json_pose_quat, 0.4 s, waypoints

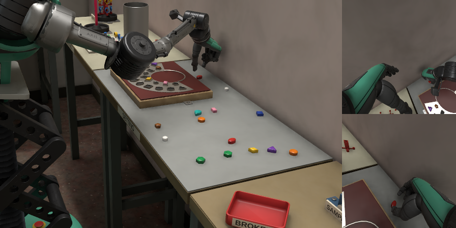R 659 46 48, -8 20 -98, 90 43 2, 20, tips 15 22 125, 15 71 126, 6 43 74, -10 41 66, -22 40 59. L 587 119 370, 0 0 -100, -100 0 0, 96, tips 15 12 123, 21 -106 124, 4 -106 125, -13 -107 122, -28 -104 102. Base. Camera -35 -1288 563, 37 83 -42, 92 -39 3
{"right": {"position": [0.659, 0.046, 0.048], "rotation": [0.087, -0.531, -0.840, -0.065], "gripper": 0.020, "thumb": [0.015, 0.022, 0.125], "index": [0.015, 0.071, 0.126], "middle": [0.006, 0.043, 0.074], "ring": [-0.010, 0.041, 0.066], "little": [-0.022, 0.040, 0.059]}, "left": {"position": [0.587, 0.119, 0.370], "rotation": [0.000, 0.707, -0.707, 0.000], "gripper": 0.096, "thumb": [0.015, 0.012, 0.123], "index": [0.021, -0.106, 0.124], "middle": [0.004, -0.106, 0.125], "ring": [-0.013, -0.107, 0.122], "little": [-0.028, -0.104, 0.102]}, "base": [0.000, 0.000, 0.000]}

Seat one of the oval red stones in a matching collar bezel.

{"right": {"position": [0.661, 0.046, 0.028], "rotation": [0.084, -0.535, -0.838, -0.069], "middle": [0.007, 0.043, 0.074], "ring": [-0.010, 0.041, 0.065], "little": [-0.021, 0.040, 0.059]}, "left": {"position": [0.587, 0.119, 0.371]}}
